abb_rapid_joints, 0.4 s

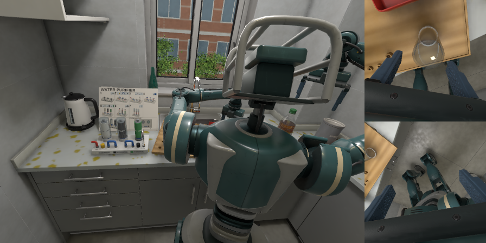R joints 162 53 -112 106 -39 113 -96, 281 -249 459, 0 0 -100, -48 -88 0, 110. L joints 93 15 -85 87 92 -97 50, 466 19 183, 0 3 -100, -37 -93 -2, 76. Torso joints 388. Base. Camera -428 116 686, 85 17 -50, 24 -97 7
T_ROB_R: MoveAbsJ [162.2,52.8,-112.4,106.2,-38.8,113.4,-95.5], vmax, fine, tool0;
T_ROB_R: g_MoveTo 110.0;
T_ROB_L: MoveAbsJ [92.7,15.2,-84.9,86.9,91.8,-97.4,50.0], vmax, fine, tool0;
T_ROB_L: g_MoveTo 76.0;
Set_torso [388.0];
Set_base [0.0,0.0,0.0];

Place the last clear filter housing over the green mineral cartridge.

T_ROB_R: MoveAbsJ [162.2,52.9,-112.4,106.3,-38.8,113.3,-95.5], vmax, fine, tool0;
T_ROB_L: MoveAbsJ [92.6,15.0,-85.5,86.7,91.5,-96.2,50.5], vmax, fine, tool0;
